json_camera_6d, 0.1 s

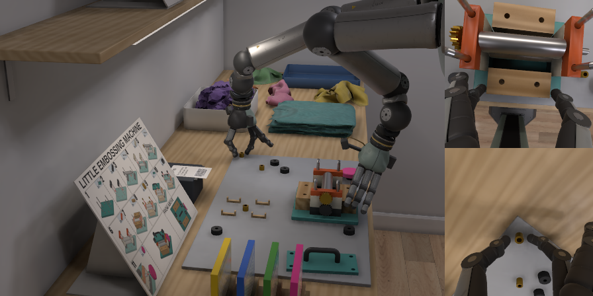R 62 10 2057, 1 94 35, 85 -19 50, 28, tips 0 -24 145, 23 103 129, 0 22 147, -23 101 131. L 352 117 1678, -35 85 40, 18 -36 92, 113, tips 0 66 145, 23 -88 140, 0 -65 147, -23 -88 140. Base. Camera 765, -1 -94 -35
{"right": {"position": [0.062, 0.010, 2.057], "rotation": [-0.532, -0.291, 0.795, 0.847, -0.192, 0.496], "gripper": 0.028, "thumb": [0.000, -0.024, 0.145], "index": [0.023, 0.103, 0.129], "middle": [0.000, 0.022, 0.147], "ring": [-0.023, 0.101, 0.131]}, "left": {"position": [0.352, 0.117, 1.678], "rotation": [-0.920, -0.391, 0.025, 0.178, -0.361, 0.915], "gripper": 0.113, "thumb": [0.000, 0.066, 0.145], "index": [0.023, -0.088, 0.140], "middle": [0.000, -0.065, 0.147], "ring": [-0.023, -0.088, 0.140]}, "base": [0.000, 0.000, 0.000]}

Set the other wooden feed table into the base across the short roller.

{"right": {"position": [0.062, 0.010, 2.057], "rotation": [-0.531, -0.291, 0.795, 0.847, -0.192, 0.495], "gripper": 0.028, "thumb": [0.000, -0.024, 0.145], "index": [0.023, 0.103, 0.129], "middle": [0.000, 0.022, 0.147], "ring": [-0.023, 0.103, 0.129]}, "left": {"position": [0.357, 0.106, 1.673], "rotation": [-0.920, -0.391, 0.025, 0.178, -0.361, 0.915], "gripper": 0.120, "thumb": [0.000, 0.069, 0.145], "index": [0.023, -0.098, 0.133], "middle": [0.000, -0.068, 0.147], "ring": [-0.023, -0.095, 0.136]}, "base": [0.000, 0.000, 0.000]}
